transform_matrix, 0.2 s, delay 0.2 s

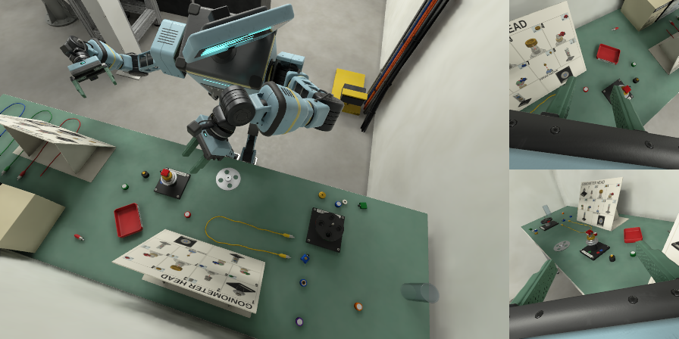R 360 -439 269, 60 78 -19, 79 -61 -1, 110. L 605 88 405, 50 -50 -71, -71 -70 -1, 48. Base. Camera 848 328 986, -42 -10 -90, -29 96 3
right matrix: 0.123 0.791 0.600 0.360 0.150 -0.612 0.776 -0.439 0.981 -0.006 -0.194 0.269; gripper: 0.110
left matrix: 0.495 -0.714 0.495 0.605 -0.511 -0.700 -0.499 0.088 0.703 -0.006 -0.711 0.405; gripper: 0.048
base: 0.000 0.000 0.000

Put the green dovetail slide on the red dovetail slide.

right matrix: 0.124 0.790 0.600 0.360 0.150 -0.612 0.776 -0.439 0.981 -0.006 -0.195 0.269
left matrix: 0.495 -0.714 0.494 0.605 -0.511 -0.700 -0.500 0.088 0.703 -0.005 -0.711 0.405
base: -0.007 0.053 0.002
